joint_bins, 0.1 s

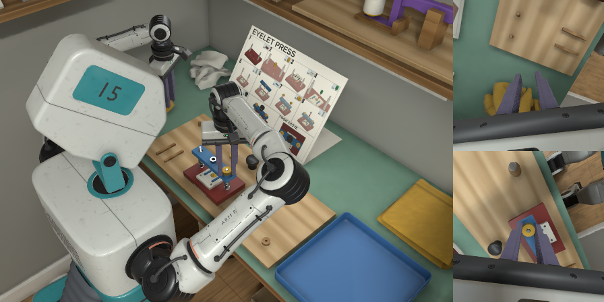R joints 126 14 -102 94 -55 86 21, 397 -13 114, 1 1 -100, -80 60 0, 25. L joints 120 58 -98 92 107 -107 -25, 453 343 126, 0 0 -100, -87 -50 0, 28. Torso joints 228. Base. Camera -177 -689 1031, 47 55 -69, 76 -65 -1

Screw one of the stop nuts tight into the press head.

134 127 121 128 134 123 165 0 128 128 128 128 128 128 128 56 128 128 128 128
